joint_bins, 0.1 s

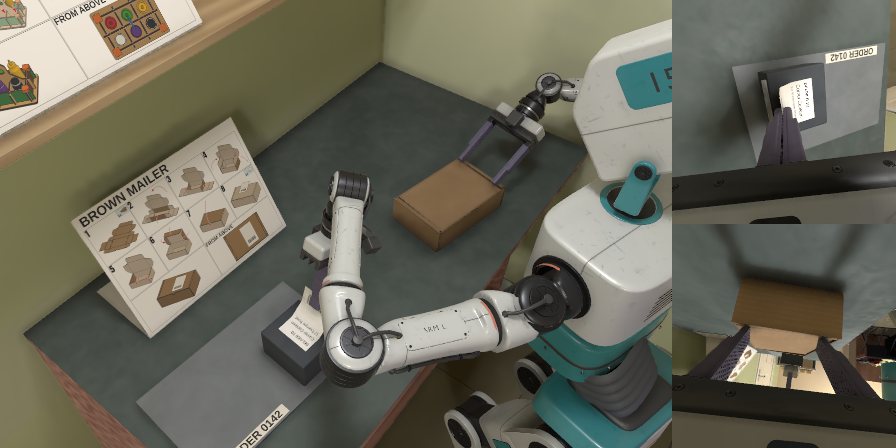R joints 87 55 -97 88 -36 60 -82, 489 -122 86, -5 83 -56, -100 -7 -2, 98. L joints 114 77 -101 116 -93 114 48, 358 453 134, -7 34 -94, -20 92 34, 0. Torso joints 271. Base. Camera -247 830 1130, 56 -39 -74, -58 -82 0

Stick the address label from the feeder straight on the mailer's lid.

128 128 128 128 128 128 128 195 130 131 130 126 129 129 123 0 128 128 128 128
